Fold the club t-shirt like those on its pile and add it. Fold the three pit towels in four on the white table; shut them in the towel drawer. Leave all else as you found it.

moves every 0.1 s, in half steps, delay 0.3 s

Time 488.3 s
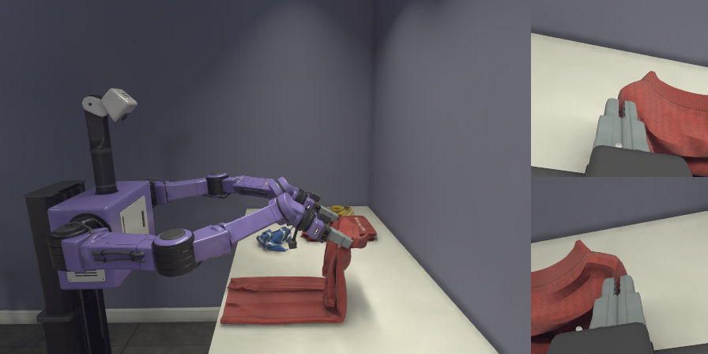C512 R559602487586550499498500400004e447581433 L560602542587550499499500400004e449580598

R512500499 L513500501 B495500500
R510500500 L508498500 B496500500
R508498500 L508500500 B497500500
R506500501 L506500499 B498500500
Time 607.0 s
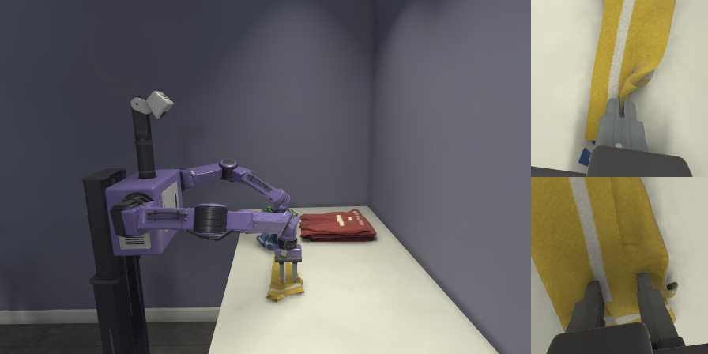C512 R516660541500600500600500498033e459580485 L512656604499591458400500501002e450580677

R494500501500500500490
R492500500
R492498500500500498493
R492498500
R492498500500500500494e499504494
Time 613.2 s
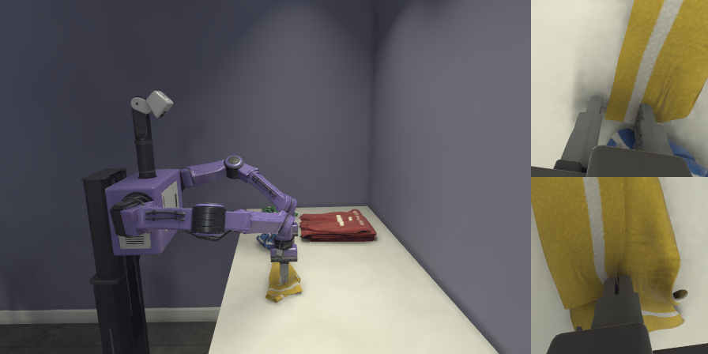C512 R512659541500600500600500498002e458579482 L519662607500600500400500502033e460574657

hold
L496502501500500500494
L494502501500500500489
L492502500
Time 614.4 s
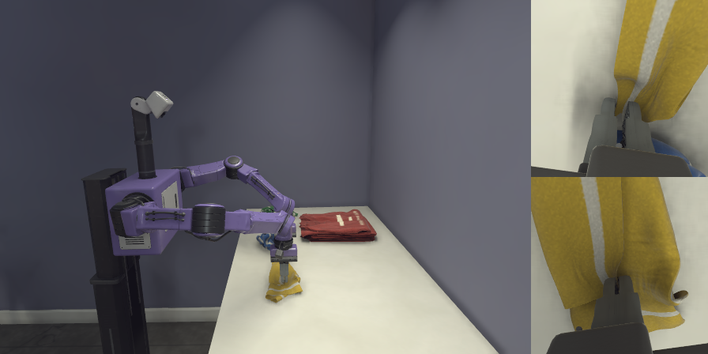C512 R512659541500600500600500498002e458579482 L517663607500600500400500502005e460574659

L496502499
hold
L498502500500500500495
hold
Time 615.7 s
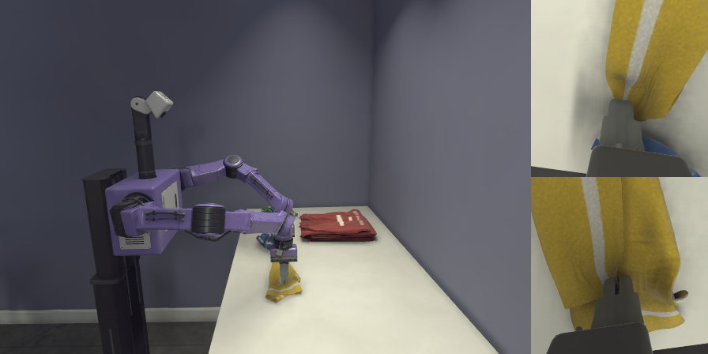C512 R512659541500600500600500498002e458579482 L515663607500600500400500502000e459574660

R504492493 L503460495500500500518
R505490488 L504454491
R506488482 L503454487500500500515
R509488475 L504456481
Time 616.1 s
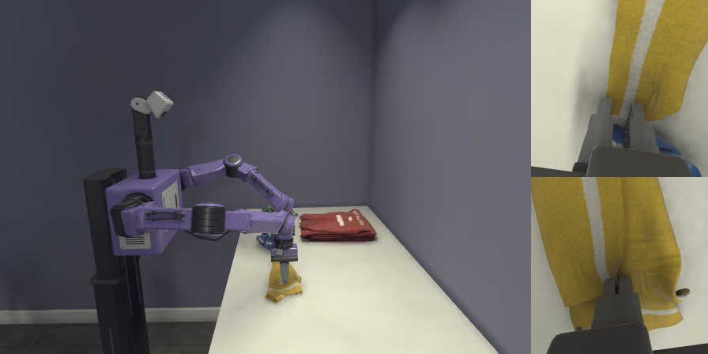C512 R513659541500600500600500498002e458579482 L515660607500600501400500502030e459572659

R510488473 L503458479500500500505
R509490475 L502466481
R508492480 L503474485e501496496
Le501502498
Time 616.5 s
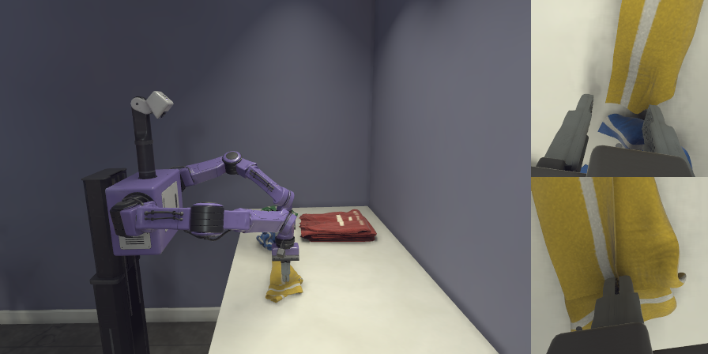C512 R514657538500600500600500498002e457578481 L516653604500600501400500502054e459569658

L501494496
hold
hold
hold
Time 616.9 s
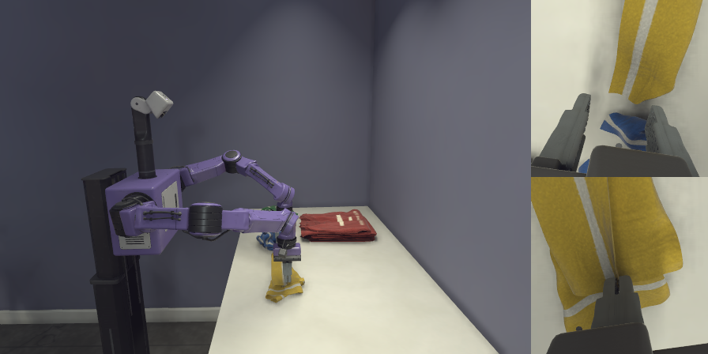C512 R515656535500600500600500498002e457577479 L516649602500600501400500502054e459567657

L496510501
L494522499500500500497
L490538500
L489548498498500500500
L490544500
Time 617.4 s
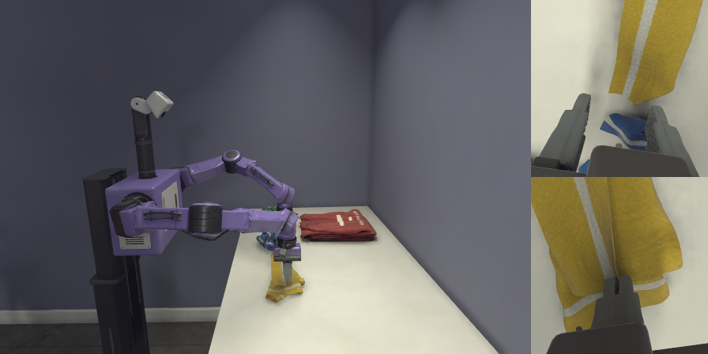C512 R515656535500600500600500498002e457577479 L516649602500600501400500502053e459567657

L492536500
L496526499
L498522499
L498520500
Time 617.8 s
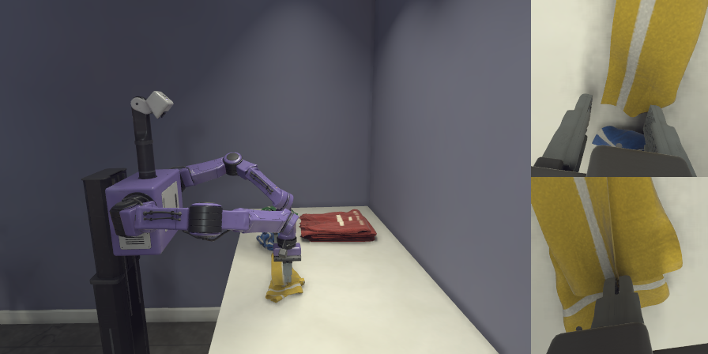C512 R515656535500600500600500498002e457577479 L515656602500600500400500502051e460570657

L500520500
L500520500
L500520500
hold
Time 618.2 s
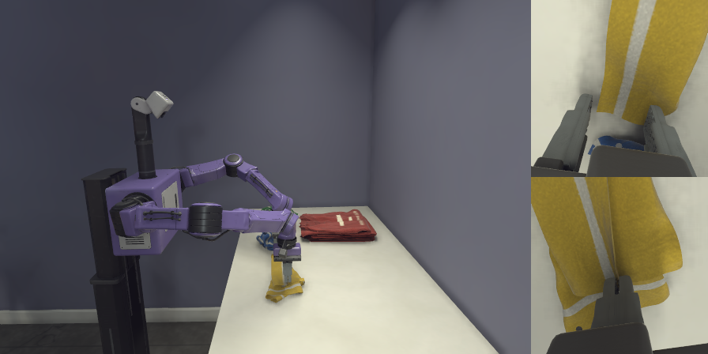C512 R515656535500600500600500498002e457577479 L514660602500600500400500502051e460571656

hold
hold
hold
L496504501500500500492
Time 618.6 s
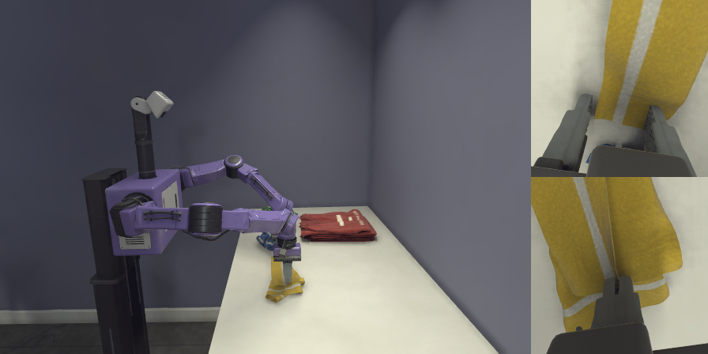C512 R515656535500600500600500498002e457577479 L514663602500600500400500502051e461573656

L492504502500500500485
L490502500
L490502500500500500491e498504509
L490502500
L490504500500500500494
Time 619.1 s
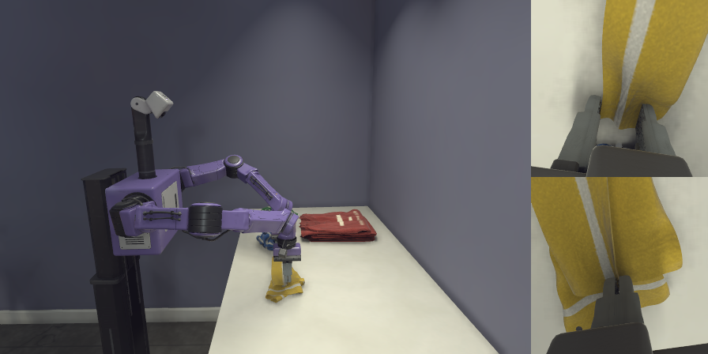C512 R515656535500600500600500498002e457577479 L513663602499600500400499502036e460573656

L488502501
L488502501500500500493
L488502501
L488502501500500500495
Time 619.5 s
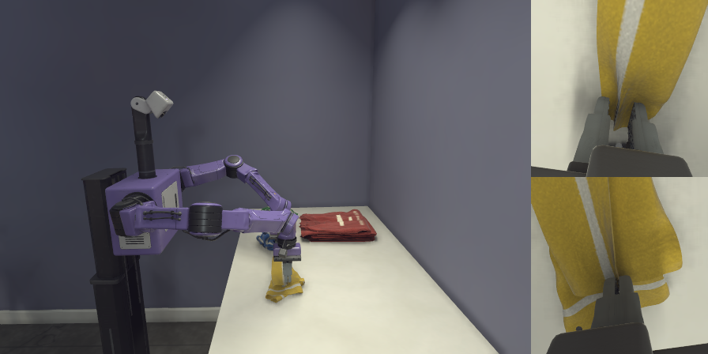C512 R515656535500600500600500498002e457577479 L512663602499600500400499502021e460573657

L488502501
L490500502502500500495
L492500502
L494498501
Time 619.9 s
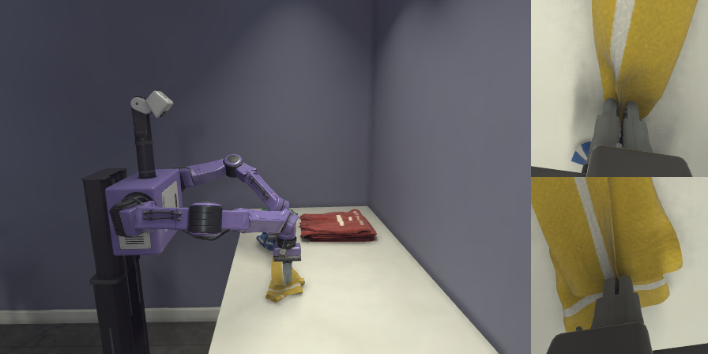C512 R515656535500600500600500498002e457577479 L510663602499600499400499502007e460572658

hold
L498496499
hold
hold
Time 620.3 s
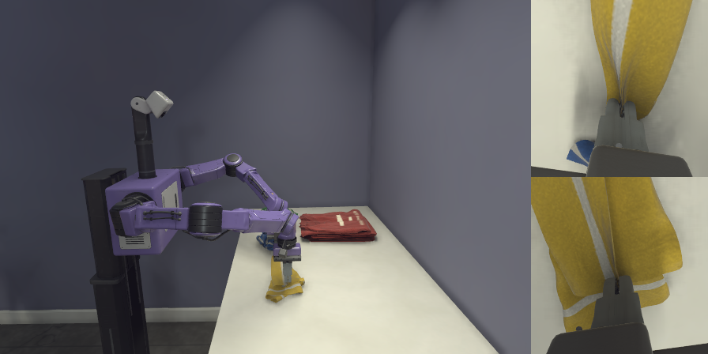C512 R515656535500600500600500498002e457577479 L509663602500600500400500502003e459572659

hold
hold
R495484497501500498500 L500482498499500496500
R491466496501500494500e486486477 L496460493498500492500
R484440492500500490500e480474468 L493430487499500488500
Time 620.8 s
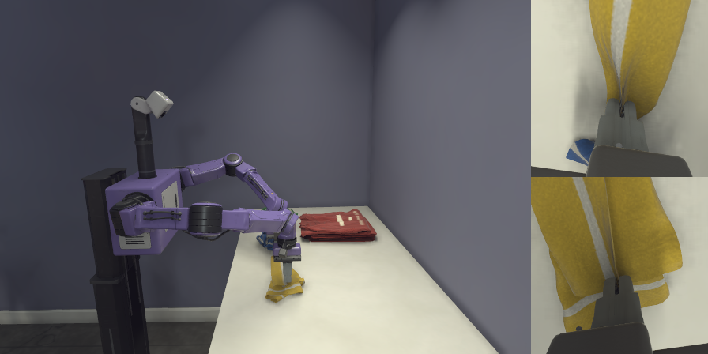C512 R515656535500600500600500498002e457577479 L509662602500600500400500502002e459571659

R477420489499500488500 L490408484499500486500
R474404484499500488500 L486396483499500486500e474444519
R469398483499500488500 L484392483499500488500e473444515
R467396483500500490500 L481392482500500490500e472444511
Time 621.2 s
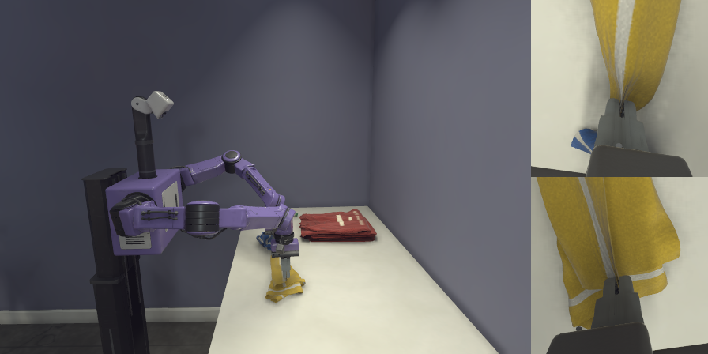C512 R514651534503600500600497498002e455575476 L508657601503600500400503502002e458568660

R467394483500500490500 L481394482500500490500e471444507
R467394483500500492500 L479394482500500490500e469446507
R467392483500500492500 L480396484502500489500e468450505
R468392485500500492500 L478394487500500490500
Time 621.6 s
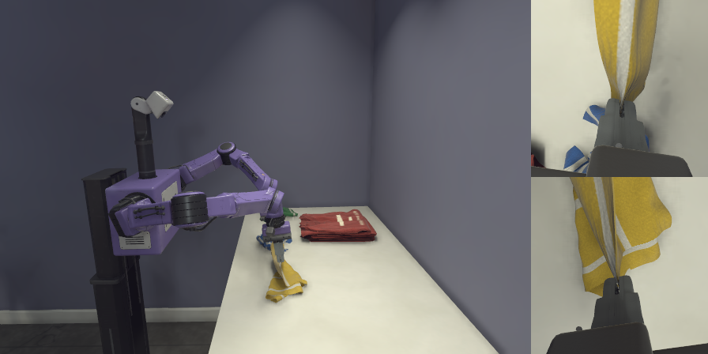C512 R509633531512599500599488498002e449567469 L505637598512599499401512502002e453558663

R468392487500500492500 L479394489500500492500
R469392489500500490500 L479392491500500492500
R469392491500500490500e464464486 L478392493500500490500e464456504
R469392491498500490500e465466490 L476392493500500490500e464460504
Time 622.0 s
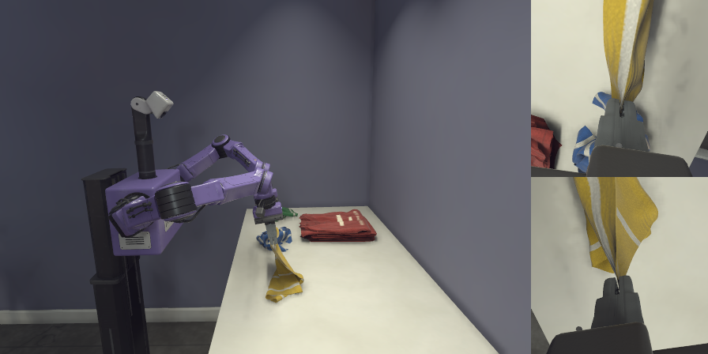C512 R503615528517599500599483498002e442560464 L502620595518598499402518502002e448549664

R470392493498500492500 L476392495500500490500e464462503
R472390494500500492500 L476392495500500490500e463460499
R472390494500500490500 L476392495502500489500e462460497
R472390494500500490500 L476390495502500489500e462462495
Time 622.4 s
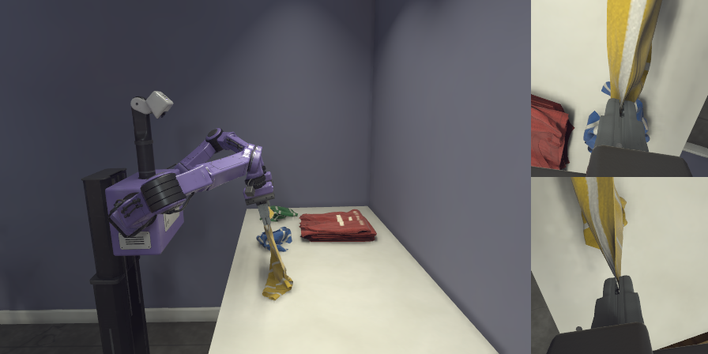C512 R498597527523597500597477498002e435553461 L498602594523597499403523502002e442541665

R472390494500500490500 L474390496500500492500
R472390496500500490500 L475390498500500492500
R475394498500500490500 L475394498500500492500
R479412499 L479412499500500492500
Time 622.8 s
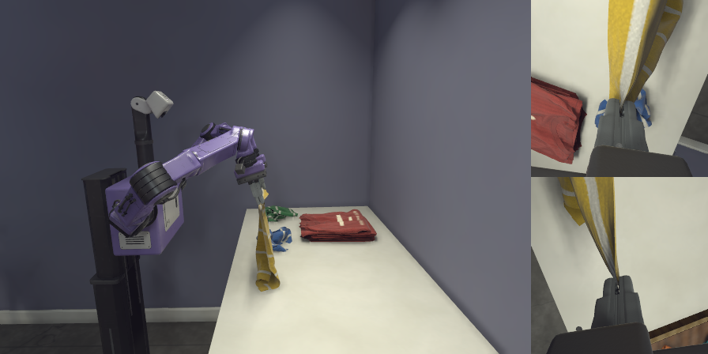C512 R493578526528596500596472498002e429547461 L494583593529596499404529502002e435535665

R485434499499500494500 L484434500
R492462500 L492462500499500496500
hold
L500496500
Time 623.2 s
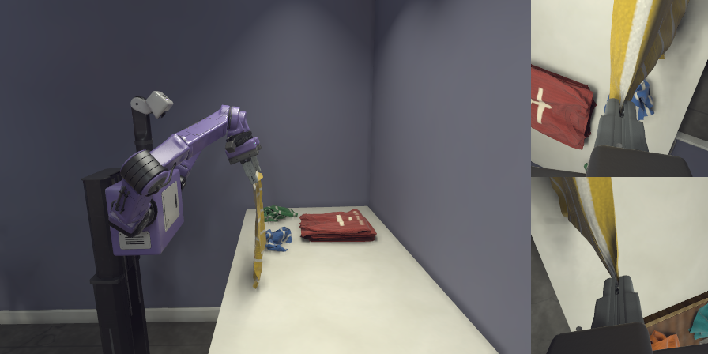C512 R489562525533594500594467498002e424540462 L490567593533594499406533502002e428529663

hold
hold
hold
hold
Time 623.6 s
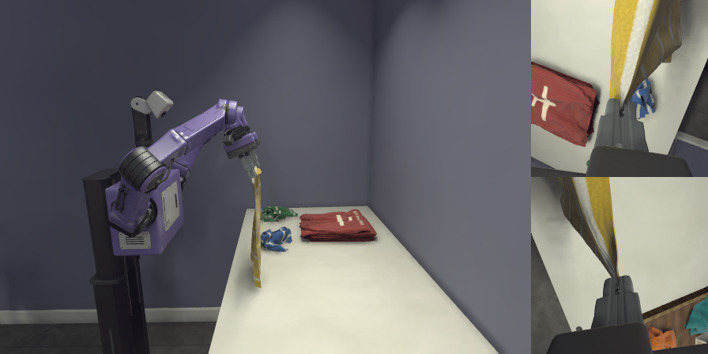C512 R489558525534594499594466498002e423538464 L490563593534594499406534502002e426528663

hold
hold
hold
hold
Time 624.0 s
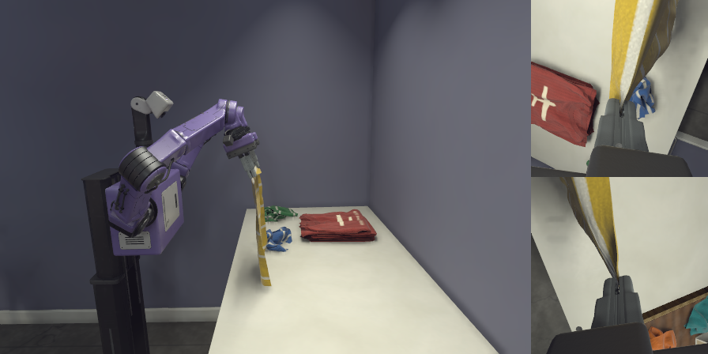C512 R489558525534594499594466498002e423538464 L489563593534594499406535502002e426528663

hold
hold
hold
hold
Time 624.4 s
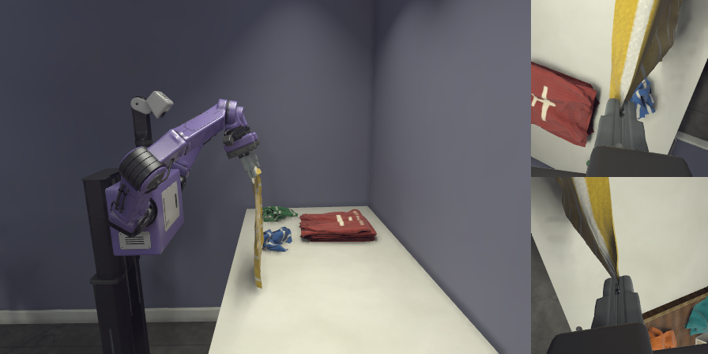C512 R489558525534594500594466498002e423538464 L489563593534594498406534502002e426528663

hold
hold
hold
hold
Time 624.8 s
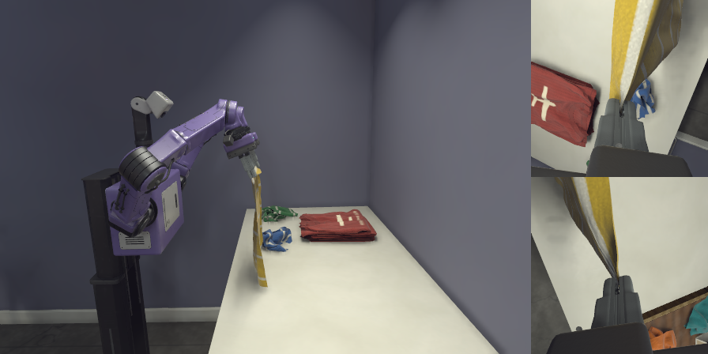C512 R489558525534594500594466498002e423538464 L489563593534594498406534502002e426528663

hold
hold
hold
hold
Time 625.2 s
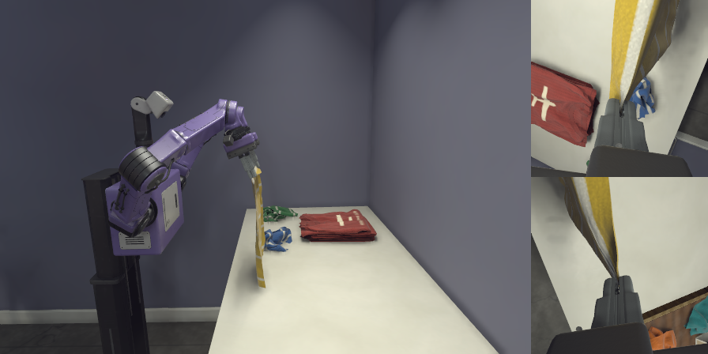C512 R489558525534594500594466498002e423538464 L489563593534594498406534502002e426528663

hold
hold
hold
hold
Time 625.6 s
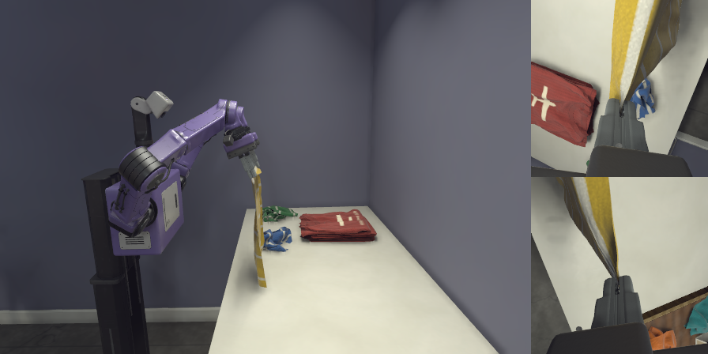C512 R489558525534594500594466498002e423538464 L489563593534594498406534502002e426528663

hold
hold
hold
hold
